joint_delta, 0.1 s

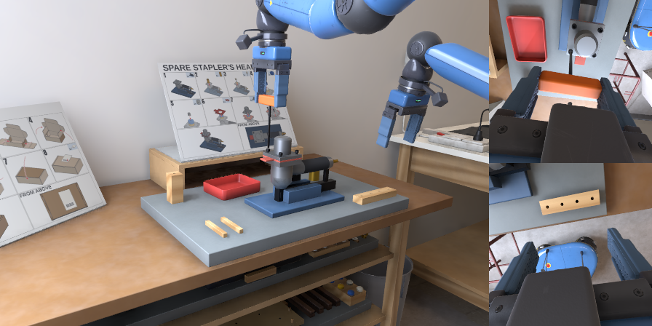R joints -7 9 103 -2 -101 8, 525 -169 203, 20 0 -98, -3 -100 0, 94. L joints -10 51 51 0 -102 -84, 694 103 296, 0 0 -100, -100 8 0, 75. Torso joints 845. Base. Camera -102 741 419, 79 -56 -27, -58 -82 2

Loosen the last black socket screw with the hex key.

L500502497500500240490 B500500500
